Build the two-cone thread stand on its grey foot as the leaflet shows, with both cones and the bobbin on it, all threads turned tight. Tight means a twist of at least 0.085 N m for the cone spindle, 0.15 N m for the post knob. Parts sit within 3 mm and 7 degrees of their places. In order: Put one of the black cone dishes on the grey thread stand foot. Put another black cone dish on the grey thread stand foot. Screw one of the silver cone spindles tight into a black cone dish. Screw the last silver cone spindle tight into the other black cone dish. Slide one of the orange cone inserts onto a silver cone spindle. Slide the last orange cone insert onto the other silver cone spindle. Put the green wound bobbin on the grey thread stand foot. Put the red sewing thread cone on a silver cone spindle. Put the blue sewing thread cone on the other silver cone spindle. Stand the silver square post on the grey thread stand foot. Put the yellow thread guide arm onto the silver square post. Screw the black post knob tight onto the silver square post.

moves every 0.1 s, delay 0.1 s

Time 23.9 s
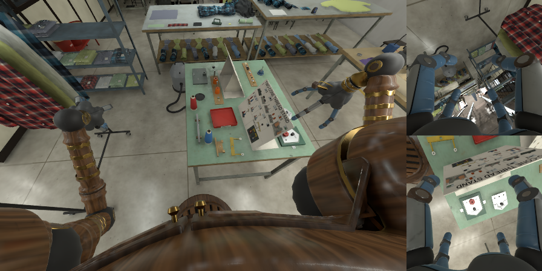C558 R641635374484596521584503554195t500390679i609500679m500609679r391500679e650627275 L360639370460565565418506443112t500566679i566500679m500434679r434500679e396665248 E489558

B480444549
B479441551
B478439553
B478438555
B478438555
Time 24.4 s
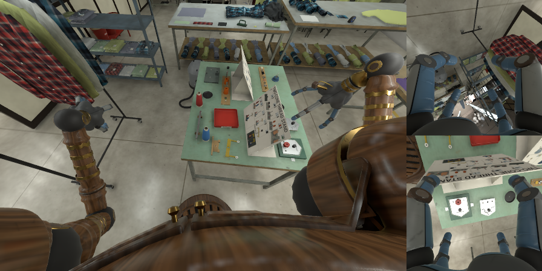C558 R641635375483596521584503554195t500390679i609500679m500609679r391500679e649627275 L360638370460564565418506443112t500566679i566500679m500434679r434500679e396665249 E489558

B478438555
B478439554
B479440552
B480443550
B481446547
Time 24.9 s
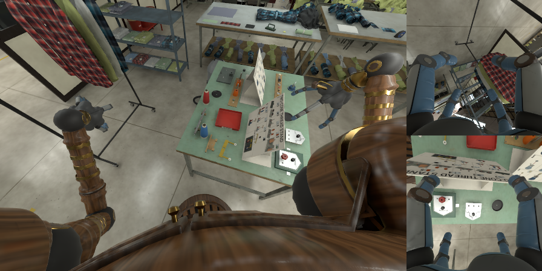C558 R641635375483596521584503554195t500390679i609500679m500609679r391500679e649627275 L360638370460564565418506443112t500566679i566500679m500434679r434500679e395665249 E489558

B482450544
B483455540
B485460535
B487466530
B489472525
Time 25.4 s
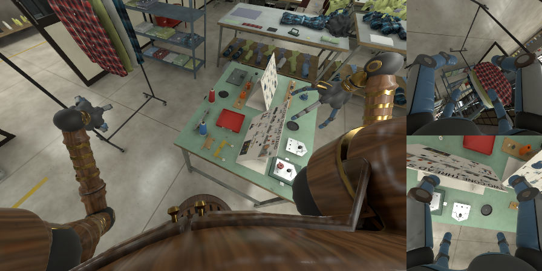C558 R640635375483596520584503554195t500390679i609500679m500609679r391500679e649627275 L359638370460564565418506443112t500566679i566500679m500434679r434500679e395665249 E489558

B491478520
B494485514
B497491508
hold
hold
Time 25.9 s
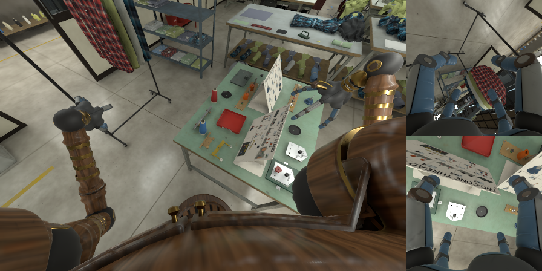C558 R640635374483596520584503554195t500390679i609500679m500609679r391500679e649627275 L359639370460564565418506443112t500566679i566500679m500434679r434500679e395665248 E489558

hold
hold
hold
hold
hold
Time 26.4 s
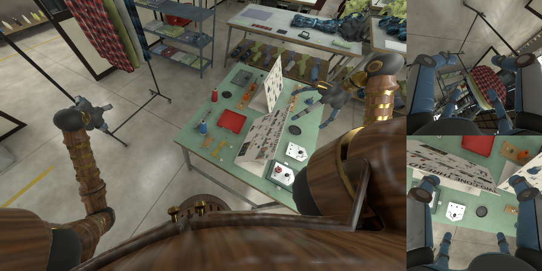C558 R641635374483596521584503554195t500390679i609500679m500609679r391500679e649627275 L360638370460564565418506443112t500566679i566500679m500434679r434500679e396665248 E489558

hold
hold
R505494502499502499500t500504500i496500500m500496500r504500500e508488503
R513490507497504499500t500510500i490500500m500490500r510500500e517472504
R524494513494507498500t500512500i488500500m500489500r512500500e525457504
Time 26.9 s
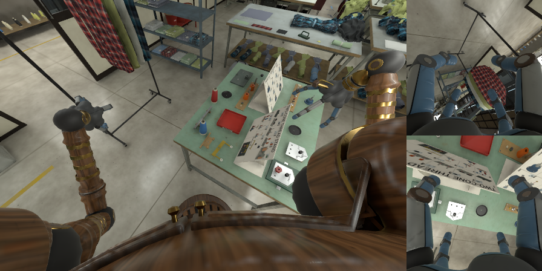C558 R643633375485597519585503552194t500393679i607500679m500607679r393500679e651625275 L360638370460565565418506443112t500566679i566500679m500434679r434500679e396665248 E489558

R533502518493509497500t500510500i489500500m500489500r511500500e527448505
R536513519494509496500t500507500i489500500m500489500r511500500e519457508
R534523518495509496500t500505500i489500500m500489500r511500500e506479513
R529533516496508497500t500505500i489500500m500489500r511500500e498497514
R524540514497506497500t500506500i489500500m500489500r511500500e494506514
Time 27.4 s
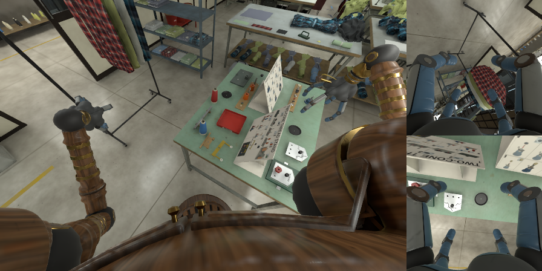C558 R663643386492599508593504536160t500408679i587500679m500587679r413500679e661604281 L360639370460564565418506443112t500566679i566500679m500434679r434500679e396665248 E489558

R520544511498505497500t500507500i489500500m500489500r511500500e493510512
R517545509498505497500t500508500i489500500m500489500r511500500e492512511
R515547508498504497500t500509500i489500500m500489500r511500500e491513511
R512547507499504497500t500509500i489500500m500489500r511500500e490514510
R509545505499503497500t500509500i495500500m500495500r505500500e490514509
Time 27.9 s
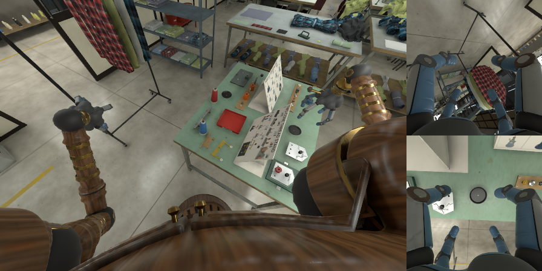C558 R672666391496600503596503528134t500419679i573500679m500573679r427500679e657608287 L360638369460564565418506443112t500566679i566500679m500434679r434500679e396665248 E489558

R507540503499502497500t500509500i495500500m500495500r505500500e491513509
R505534502499502498500t500509500e491512508
R503528502500502498500t500501499i496500499m500496499r504500499e489514508
R502525501t500511499i481500497m500481497r519500497e490514506
R501523500500501499500t500504500i499500500m500499500r501500500
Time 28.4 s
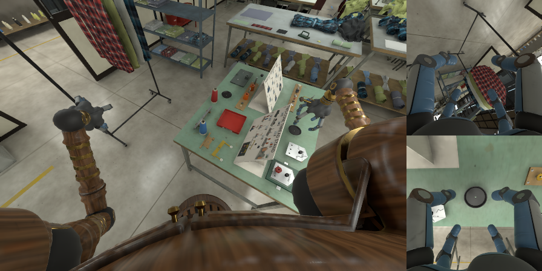C558 R676686394499600501597501524116t500430679i565500679m500566679r435500679e652615291 L360639369460565565418506443112t500566679i566500679m500434679r434500679e396665248 E489558

R501520500500501499500t500510499i491500499m500490499r509500499
R501517500500501499500t500499500i509500501m500509501r491500501
R500512499
R500505499
R499501499
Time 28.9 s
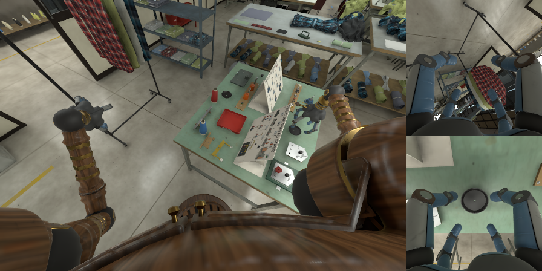C558 R677696394500600500597500523110t500435679i564500679m500564679r436500679e649619294 L360638369460565565418506443112t500566679i566500679m500434679r434500679e396665248 E489558

hold
hold
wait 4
R499497498
hold
R499498498
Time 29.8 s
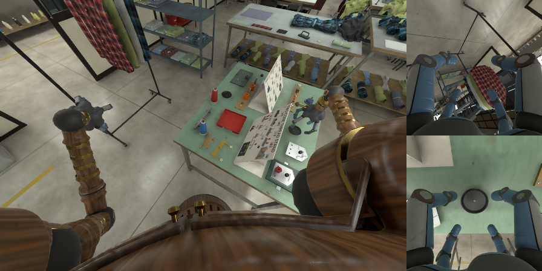C558 R677696394500600500597500523111t500435679i565500679m500565679r435500679e649619293 L360638369460565565418506443112t500566679i566500679m500434679r434500679e396665248 E489558

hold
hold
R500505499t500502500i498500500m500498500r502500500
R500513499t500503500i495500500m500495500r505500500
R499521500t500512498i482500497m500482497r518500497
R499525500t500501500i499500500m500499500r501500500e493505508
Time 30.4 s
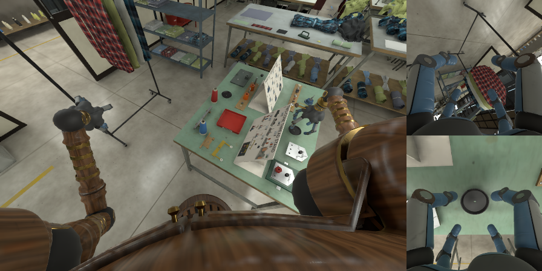C558 R677701394500600500597500522106t500437679i562500679m500563679r438500679e647621294 L360638369460565565418506443112t500566679i566500679m500434679r434500679e396665248 E489558

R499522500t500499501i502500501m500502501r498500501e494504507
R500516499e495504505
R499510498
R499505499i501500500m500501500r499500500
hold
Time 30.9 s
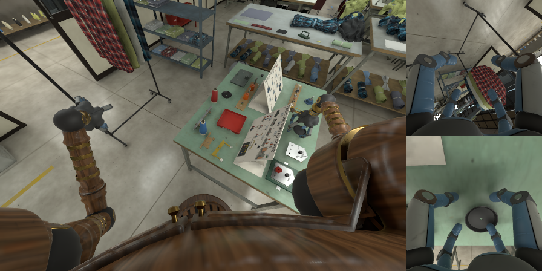C558 R677711394500600500597500523103t500438679i561500679m500561679r439500679e645623296 L360639369460565565418506443112t500566679i566500679m500434679r434500679e396665248 E489558

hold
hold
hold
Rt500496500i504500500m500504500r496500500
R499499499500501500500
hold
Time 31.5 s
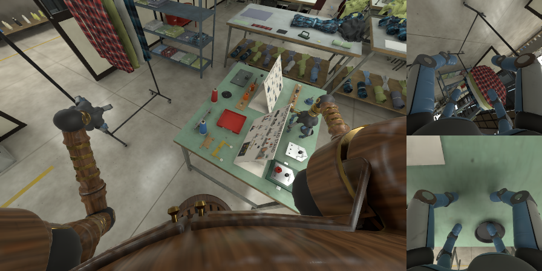C558 R677711394500600500597500522107t500436679i563500679m500563679r437500679e645623296 L360639369460565565418506443112t500566679i566500679m500434679r434500679e396665248 E489558

hold
hold
R499497499
R499493498
R499487498500499500500
R500478499
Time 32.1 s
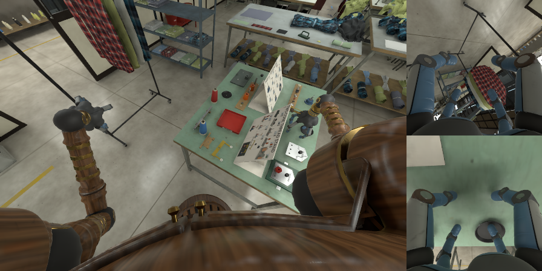C558 R677711394500600500598500522111t500434679i565500679m500565679r435500679e645623296 L360639369460565565418506443112t500566679i566500679m500434679r434500679e396665248 E489558

R500471499
R499471498e508490498
R499475499e507490499
R499483499500500500500e504493502
R499490499
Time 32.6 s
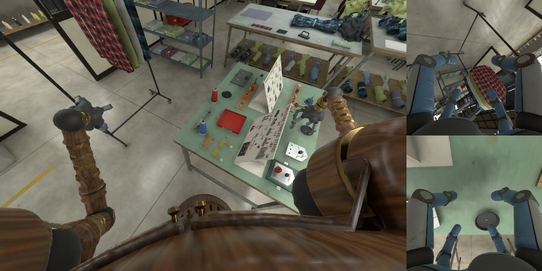C558 R677696394500600500597500523111t500434679i565500679m500565679r435500679e649619293 L360638369460564565418506443112t500566679i566500679m500434679r434500679e396665248 E489558

R500497499
R500501499
R499501499
hold
R499499499
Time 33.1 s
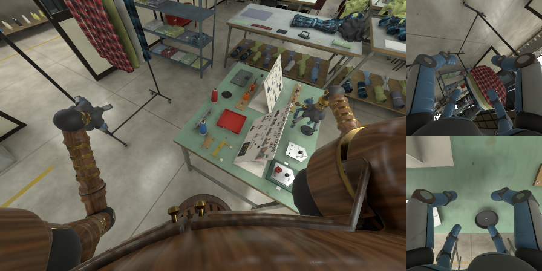C558 R677696394500600500597500523111t500434679i565500679m500565679r435500679e649619293 L360639369460565565418506443112t500566679i566500679m500434679r434500679e396665248 E489558

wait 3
R507497498
R516495498
R527493499
R535494499
R535495499
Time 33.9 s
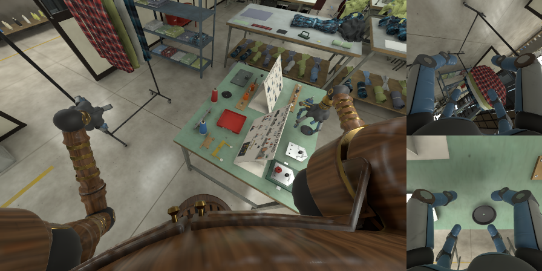C558 R686695394500600500597501523111t500434679i565500679m500565679r435500679e650614297 L360639369460564565418506443112t500566679i566500679m500434679r434500679e396665248 E489558

R530497498
R521500498
R514502499
R506503499
R502503499
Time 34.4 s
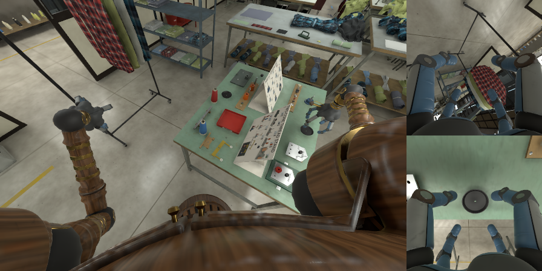C558 R699695394499600500597501523111t500434679i565500679m500565679r435500679e650610303 L360639369460564565418506443112t500566679i566500679m500434679r434500679e396665248 E489558

hold
R499500499e501497502
hold
hold
hold
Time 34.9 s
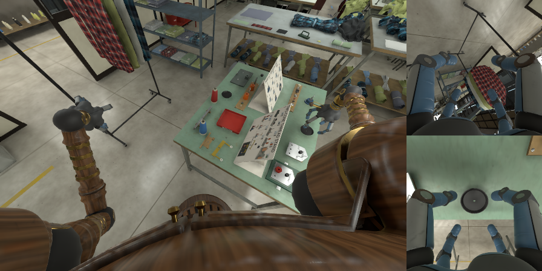C558 R700696394500600500597500523111t500434679i565500679m500565679r435500679e650609303 L360638369460565565418506443112t500566679i566500679m500434679r434500679e395665248 E489558

hold
R499505498t500501500i499500500m500499500r501500500
R499513498t500508498i489500498m500489498r511500498
R499520499t500503500i498500500m500498500r502500500
R500525499t500508499i490500499m500490499r510500499
R499523499t500499501i503500501m500502501r497500501
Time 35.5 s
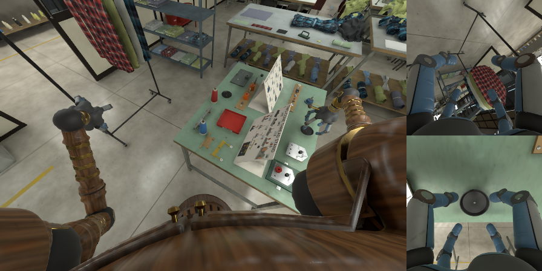C558 R700702394500600500597500523100t500439678i559500678m500559678r441500678e648611305 L360638369460565565418506443112t500566679i566500679m500434679r434500679e395665248 E489558

R499516499
R500509499
R500505498r498500500
hold
Rm500501500
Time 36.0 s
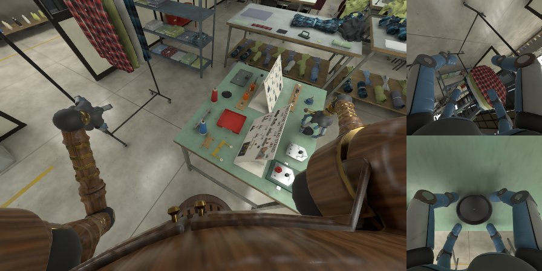C558 R700711394500600500597500523102t500439679i562500679m500561679r438500679e644613309 L360638369460565565418506443112t500566679i566500679m500434679r434500679e396665248 E489558

R499499499
hold
hold
R499500499
R499502498
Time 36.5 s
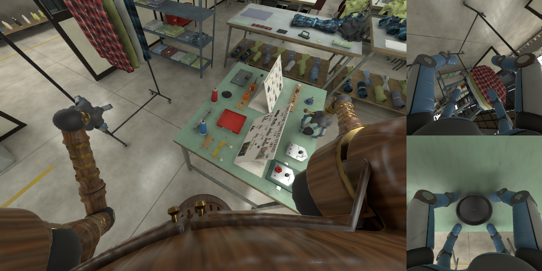C558 R700712394500600500597500523103t500439679i562500679m500562679r438500679e644613310 L360638369460565565418506443112t500566679i566500679m500434679r434500679e395665248 E489558

R498502499
R499502499
R499503498
R499498499
R499498498
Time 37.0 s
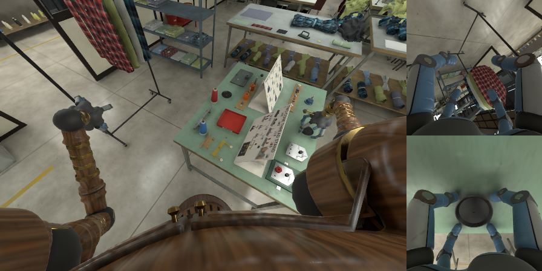C558 R700713394500600500597500523103t500439679i562500679m500561679r438500679e644613311 L360638369460565565418506443112t500566679i566500679m500434679r434500679e396665248 E489558

hold
hold
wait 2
Rt500502500i499500500m500499500r501500500
Rt500507500i493500500m500493500r507500500
Rt500511500i488500500m500488500r512500500
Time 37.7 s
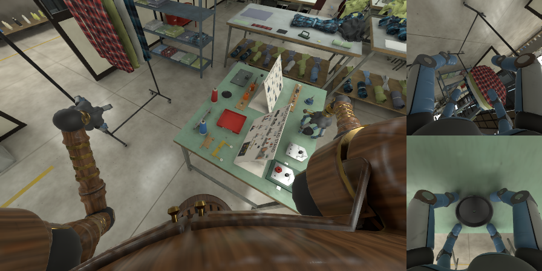C558 R700713394500600500597500523100t500441679i561500679m500560679r440500679e644613310 L360638369460565565418506443112t500566679i566500679m500434679r434500679e396665248 E489558

Rt500503499i495500499m500495499r505500499
R499498498t500507498i490500498m500490498r509500498
Rt500510497i486500496m500485496r513500496
Ri485500496r514500496
Rr513500497
hold
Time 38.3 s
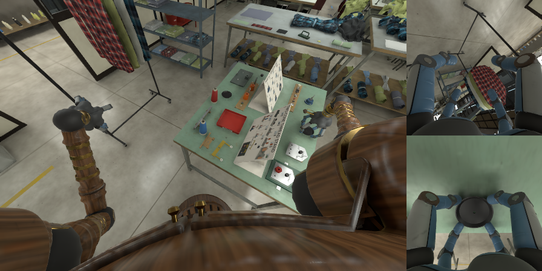C558 R700713394500600500597500523087t500447678i554500678m500554678r447500678e644613310 L360638369460565565418506443112t500566679i566500679m500434679r434500679e395665248 E489558

hold
R499493499
R498485499
R496471498500499500500
R492458497500497500500
R489451497500496500500
R487449497500495500500e514488484
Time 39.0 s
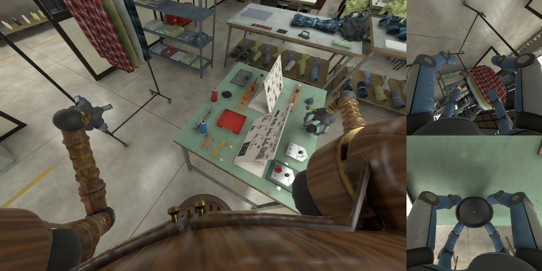C559 R698701393501600500597499525087t500447678i554500678m500554678r447500678e648613303 L360638369460565565418506443112t500566679i566500679m500434679r434500679e395665248 E489558

R484448497500495501500e514486486
R481449496499496501500e511487489
R477451495499496501500e509489491
R475451495500495501500e508489492
R472453495500495501500e506491494
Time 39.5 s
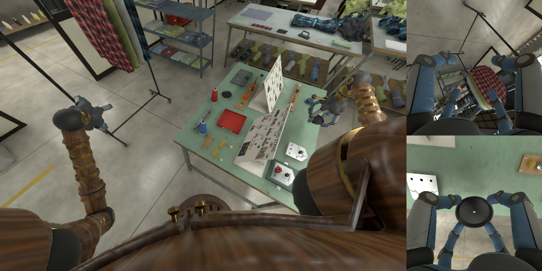C558 R688671392502600501594498534087t500447678i554500678m500554678r447500678e656607290 L360638369460565565418506443112t500566679i566500679m500434679r434500679e395664248 E489558

R470455494499495501500e505491497
R467457494499495502500e505490499
R465458494499495502500e508482498
R463460494499495501500e513468495
R461462493500495501500e516456494
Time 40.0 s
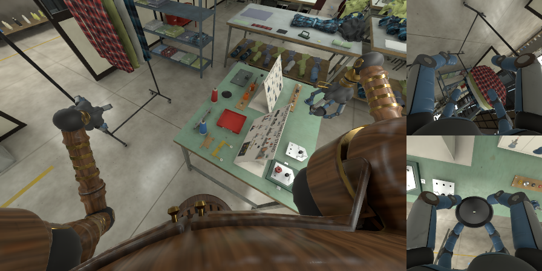C558 R670648389501600501590499543087t500447678i554500678m500554678r447500678e661598286 L360638369460565565418506443112t500566679i566500679m500434679r434500679e395664248 E489558

R459464492500495501500e513458497
R458465492499495502500e510459499
R456467493499495502500e508457501
R455469492499495502500e505462503
R454471491500495502500e502472505
